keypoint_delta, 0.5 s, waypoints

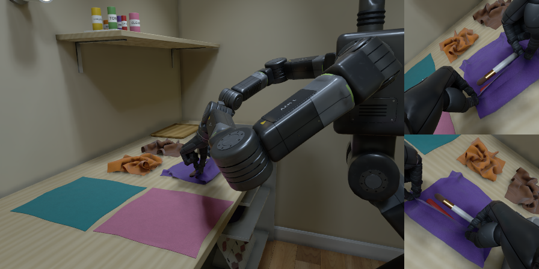R 38 344 1070, 18 94 -27, -93 25 26, 0, tips 15 42 124, 16 56 125, 6 45 63, -10 43 56, -22 42 52. L -19 345 930, 10 99 10, 84 -3 -55, 0, tips 15 -40 125, 16 -53 126, 7 -45 63, -10 -43 56, -22 -42 51. Base. Camera 1191, 0 24 97, 100 2 0

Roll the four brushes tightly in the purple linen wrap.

R497500501500500501492501503t502521491i503482492m500500500r499500500l500500499 L495499502507500496499501501t502475490i504523490m500500500r500499500l500500500 B500500500
